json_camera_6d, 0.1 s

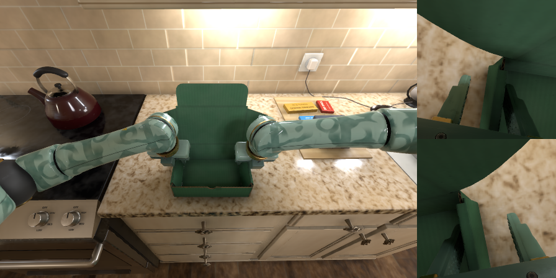R 132 72 590, 0 37 93, 100 -1 0, 51. L -107 68 594, 4 40 92, 100 4 -6, 40. Base. Head 0 46. Camera 511, 0 -70 -72
{"right": {"position": [0.132, 0.072, 0.590], "rotation": [-0.013, -0.928, 0.372, 1.000, -0.012, 0.004], "gripper": 0.051}, "left": {"position": [-0.107, 0.068, 0.594], "rotation": [0.060, -0.918, 0.393, 0.998, 0.041, -0.056], "gripper": 0.040}, "base": [0.000, 0.000, 0.000], "head": [0.001, 0.799]}

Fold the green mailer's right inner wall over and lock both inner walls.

{"right": {"position": [0.128, 0.073, 0.589], "rotation": [-0.002, -0.940, 0.341, 1.000, -0.007, -0.015], "gripper": 0.048}, "left": {"position": [-0.103, 0.070, 0.593], "rotation": [0.016, -0.941, 0.338, 1.000, 0.006, -0.030], "gripper": 0.037}, "base": [0.000, 0.000, 0.000], "head": [0.001, 0.799]}
